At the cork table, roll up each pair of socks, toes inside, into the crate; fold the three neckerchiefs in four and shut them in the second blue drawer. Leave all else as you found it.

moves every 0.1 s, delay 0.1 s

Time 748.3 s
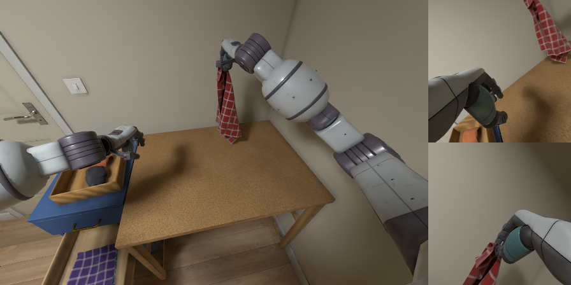C541 R508553442486576563485435575000t523551651i529571654m506570654e604584330 L420613374500594534499534406036t521470653i530414655m506414655e335557251 E488541

R480480487504498501500
R479481487503497501500
R478481486503497501500
R477481486503497501500
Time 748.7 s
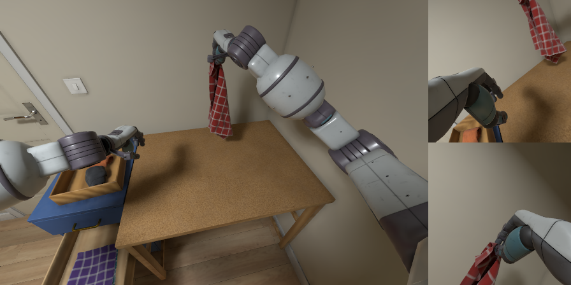C541 R500545436483573567483431571000t523551651i529571654m506570654e601583333 L420613374500594534499534406036t521470653i530414655m506414655e335557251 E488541

R477482486504498501500
R476482486504498501500
R475484486504498501500e486495507
R476484487503497500500e487494507
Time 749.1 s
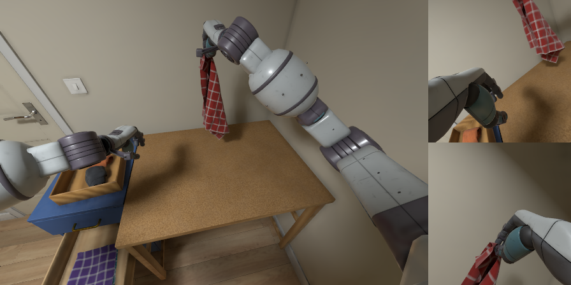C541 R490537431480569570482428567000t523551651i529571654m506570654e595582336 L420613374500594534499534406036t521470653i530414655m506414655e335557251 E488541

R481487489503498500500e489496506
R486492492502498501500
R493497496
hold
